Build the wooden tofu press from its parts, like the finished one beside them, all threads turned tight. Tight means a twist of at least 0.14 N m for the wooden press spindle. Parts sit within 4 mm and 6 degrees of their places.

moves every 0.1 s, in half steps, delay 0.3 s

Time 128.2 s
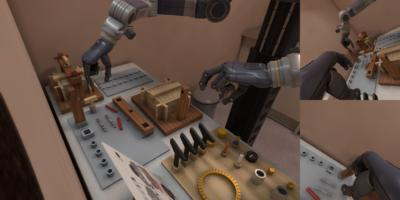C537 R448585391498600496416496446024t515520624i515573626m507544574r490540566l479539560e497541481 L544574357458589520580546462058t515490625i523417626m506417626r490460566l479461560e642592332

R452506499
R477502500
hold
R502498501
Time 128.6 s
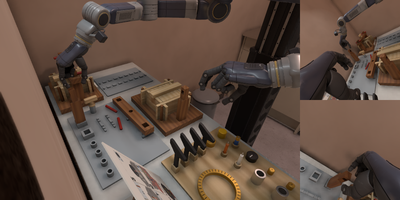C537 R431587390498600498417497445024t515520624i515573626m507544574r490540566l479539560e497542473 L544574357458589520580546462058t515490625i523417626m506417626r490460566l479461560e642592332

hold
hold
hold
hold
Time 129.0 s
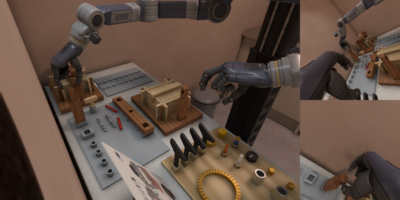C537 R428587390497600498417496445024t515520624i515573626m507544574r490540566l479539560e497543470 L544574357458589520580546462058t515490625i523417626m506417626r490460566l479461560e642592332

hold
R506498502
hold
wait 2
R499510502t500505500i500494500
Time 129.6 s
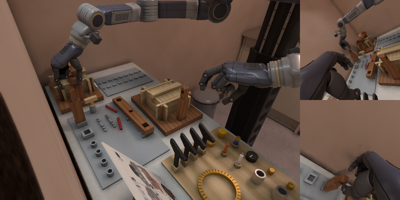C537 R428587390497600498417496445024t515520624i515573626m507544574r490540566l479539560e497543471 L544574357458589520580546462058t515490625i523417626m506417626r490460566l479461560e642592332

R497520503502500499500
R499522502t500505500i500494500
R502516501t500504500i500494500
R502510501t500504500i500494500
Rt500504500i500494500
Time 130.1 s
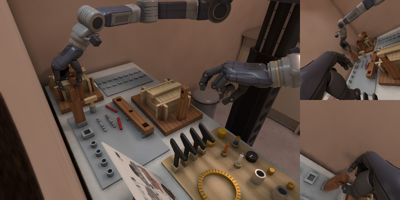C537 R428589390497600499417497445018t515523624i515569626m507544574r490540566l479539560e497544470 L544574357458589520580546462058t515490625i523417626m506417626r490460566l479461560e642592332

Rt500504500i501494500
Rt500504500
Rt500507498i501491497m500500499r500500499l500500499
Rt501516495i502483493m500500497r500500497l500500497
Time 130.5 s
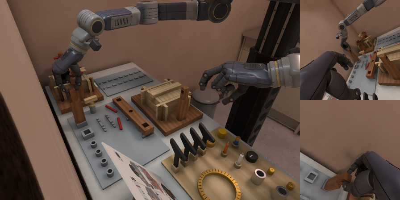C537 R428592390497600499417497445009t515528624i515561626m507544574r490540566l479539560e497545469 L544574357458589520580546462058t515490625i523417626m506417626r490460566l479461560e642592332

Rt502523492i504477490l501500497
R503496503i504479491m500500497r500500497
R503478503t502524492i504478491m500500497r500500497l501501497
R503458503m500500497r500500497
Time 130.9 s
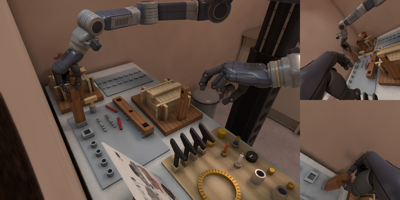C537 R428592390497600499417497445008t515529624i516559626m507544573r490540565l479539559e497545469 L544574357458589520580546462058t515490625i523417626m506417626r490460566l479461560e642592332

R514452510498500501500t503523492m500500497r500500497l500500498
R528452519i502477490m500500497r500500497l500500498
R546452536498500501500e500480558
R561452549496500501500t504522492m500500497r500501498l500501498e503476576
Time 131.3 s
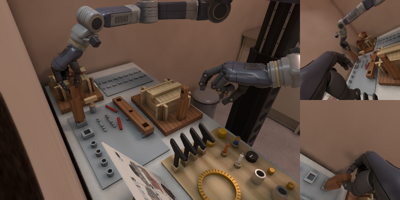C537 R428587390497600499417497445006t514530624i518559626m507544569r490540561l479540555e497542471 L544574357458589520580546462058t515490625i523417626m506417626r490460566l479461560e642592332

R573456557496500499500e510478586
R577456558496500499500t505522492m500500497r500501499e517480586
R579460558496500499500e520486581
R581462559496502499500m500501499r499501499l500501499e525488578
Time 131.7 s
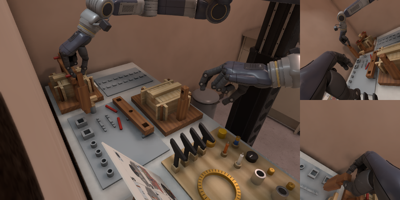C537 R437578397496600497417495445006t514530624i517559626m507544566r490540558l479540553e497539483 L544574357458589520580546462058t515490625i523417626m506417626r490460566l479461560e642593332

R581466559e529484573
R580470561496500499500e533492572
R582474561496500499500r500502499e538494571
R584478562496500499500e541496566
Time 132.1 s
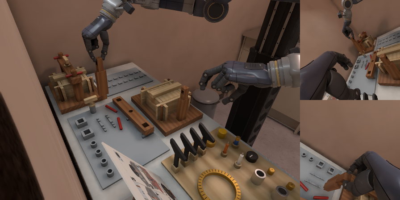C537 R456568411495600493416492446007t516530624i517559626m507545563r490541557l478541551e503534506 L544574357458589520580546462058t515490625i523417626m506417626r490460566l479461560e642592332

R584484562496500499500e546502565
R584490562496500499500e551508567
R582500561e554514564
R582514561498500499500e561526563
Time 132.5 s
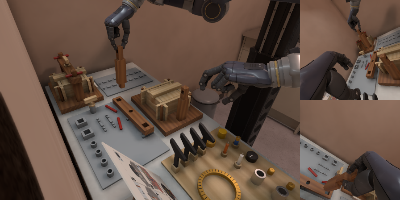C537 R471564422495599490416490446007t516530624i517559626m507545563r490543556l478541551e510533518 L544574357458589520580546462058t515490625i523417626m506417626r490460566l479461560e642592332

R577534558496500501500e570540562
R568552551
R553568540496502499500
R536578527496502499500
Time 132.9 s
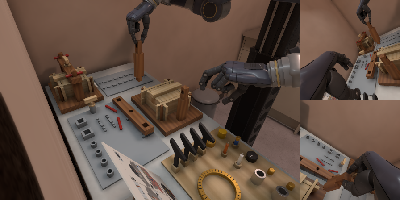C537 R489564435494599488416489447007t516530624i517559626m507545563r490543556l478541551e523536532 L544574357458589520580546462058t515490625i523417626m506417626r490460566l479461560e642592332

R521568514496500501500
R509550505e531540509
R504526501498500499500e515516504
R504508501
